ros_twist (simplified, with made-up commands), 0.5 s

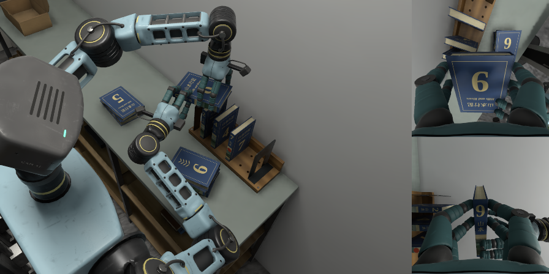R 485 136 1088, 93 37 -1, 0 2 100, 16, tips 18 -16 130, 19 16 130, -19 17 130, -19 -16 130. L 555 79 1101, 0 0 -100, -93 -35 0, 104, tips 19 60 132, 19 -61 131, -19 -60 132, -19 60 132. Base. Camera 34 -370 1748, 47 41 -78, 72 -69 7

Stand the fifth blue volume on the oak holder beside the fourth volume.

right_twist: {linear: {x: 0.001, y: -0.006, z: 0.002}, angular: {x: 0.04, y: 0.02, z: 0.00}}
right_gripper: {position: 0.001}
right_thumb: {thumb_x: 0.000, thumb_y: 0.000, thumb_z: 0.000}
right_index: {index_x: 0.000, index_y: 0.000, index_z: 0.000}
right_middle: {middle_x: 0.000, middle_y: 0.000, middle_z: 0.000}
right_ring: {ring_x: 0.000, ring_y: 0.000, ring_z: 0.000}
left_twist: {linear: {x: 0.024, y: 0.061, z: 0.061}, angular: {x: 0.00, y: -0.01, z: 0.18}}
left_gripper: {position: 0.111}
left_thumb: {thumb_x: 0.000, thumb_y: 0.011, thumb_z: 0.000}
left_index: {index_x: 0.000, index_y: -0.009, index_z: 0.000}
left_middle: {middle_x: 0.000, middle_y: -0.010, middle_z: -0.002}
left_ring: {ring_x: 0.000, ring_y: 0.008, ring_z: -0.001}
cmd_vel: {linear: {x: 0.000, y: 0.000}, angular: {z: 0.000}}
